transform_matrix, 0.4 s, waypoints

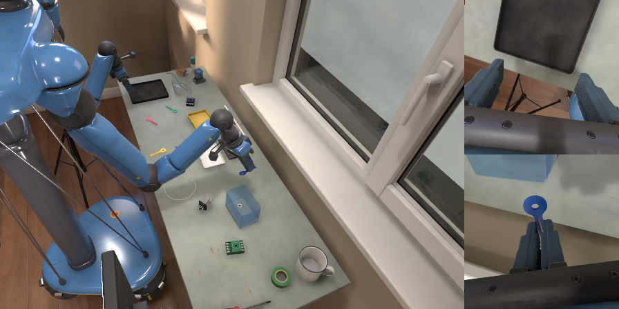R 559 -352 163, 38 -29 -88, -10 93 -35, 8. L 343 424 101, 27 21 -94, 1 -98 -21, 94. Base. Camera 88 -947 1007, 38 58 -72, 87 -50 6
right matrix: -0.920 -0.096 0.381 0.559 -0.219 0.930 -0.294 -0.352 -0.326 -0.354 -0.876 0.163; gripper: 0.008
left matrix: 0.964 0.005 0.267 0.343 -0.052 -0.977 0.208 0.424 0.262 -0.214 -0.941 0.101; gripper: 0.094
base: 0.000 0.000 0.000

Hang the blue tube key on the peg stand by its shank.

right matrix: -0.520 -0.649 0.556 0.556 -0.846 0.479 -0.233 -0.265 -0.115 -0.592 -0.798 0.175; gripper: 0.000
left matrix: 0.964 0.005 0.268 0.343 -0.052 -0.977 0.208 0.424 0.263 -0.214 -0.941 0.101
